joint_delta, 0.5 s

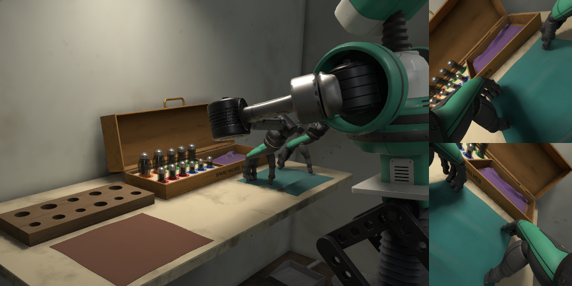R joints -50 118 27 123 39 -35 78, 457 -240 797, -4 0 -100, 98 18 -4, 96, tips 15 -12 123, 21 104 125, 4 108 125, -13 107 122, -28 103 103. L joints 81 22 -96 106 36 -78 87, 461 -41 797, -5 0 -100, -99 10 5, 59, tips 15 -10 124, 21 -84 126, 4 -84 125, -12 -84 122, -27 -85 110. Torso joints 224. Base. Camera -335 1065 1209, 66 -72 -21, -73 -68 2

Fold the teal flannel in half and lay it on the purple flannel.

R518496492509515497487475t500520502i500487500m500485500r500486500l500488506 L503502505509505491500492t500495500i500504500m500503500r500505500l500505500 B500500500
